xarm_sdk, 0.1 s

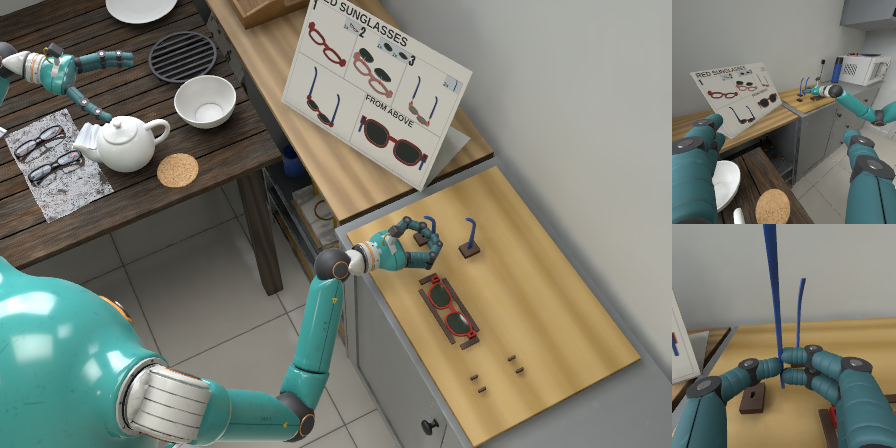R 662 -410 887, 81 -53 -25, -55 -84 1, 0, tips 0 -11 129, 12 5 130, -12 5 130. L 542 274 1068, 37 -90 -20, -93 -37 -5, 126, tips 0 75 145, 12 -74 147, -12 -74 147. Base. Camera -131 -727 2322, 43 30 -85, 53 -85 -3
right.set_servo_cartesian([662.5, -410.3, 887.1, 177.2, -75.7, -30.4])
right.set_gripper_position(0)
right.move_thumb(0.0, -10.8, 129.3)
right.move_index(11.5, 5.0, 130.1)
right.move_middle(-11.5, 5.1, 129.9)
left.set_servo_cartesian([541.6, 274.1, 1067.8, -167.3, -78.0, -80.4])
left.set_gripper_position(850)
left.move_thumb(0.0, 75.1, 145.4)
left.move_index(11.5, -74.1, 146.5)
left.move_middle(-11.5, -74.1, 146.5)
base.move(0.0, 0.0, 0.0)

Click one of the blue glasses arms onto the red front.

right.set_servo_cartesian([631.0, -449.3, 889.1, 177.4, -75.7, -30.6])
right.move_thumb(0.0, 6.2, 115.4)
right.move_index(11.5, -9.7, 120.5)
right.move_middle(-11.5, -8.9, 120.1)
left.set_servo_cartesian([541.2, 273.8, 1067.6, -167.4, -78.0, -80.4])
